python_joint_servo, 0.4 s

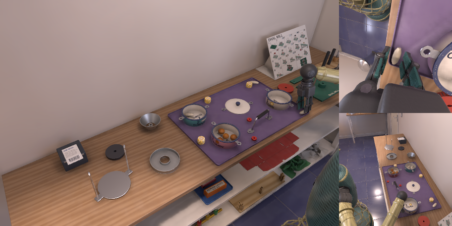R joints 139 87 55 125 -70 -107 -33, 469 -464 52, -21 6 -98, 94 -27 -22, 38. Torso joints 497. Base. Camera 134 975 1087, 55 -53 -65, -71 -71 -3
arm.servo_j([2.421, 1.519, 0.952, 2.182, -1.218, -1.866, -0.583])
arm.gripper.move(0.038)
torso.move(0.497)
base.move(0.000, 0.000, 0.000)

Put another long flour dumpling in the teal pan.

arm.servo_j([2.405, 1.530, 0.934, 2.194, -1.252, -1.840, -0.597])
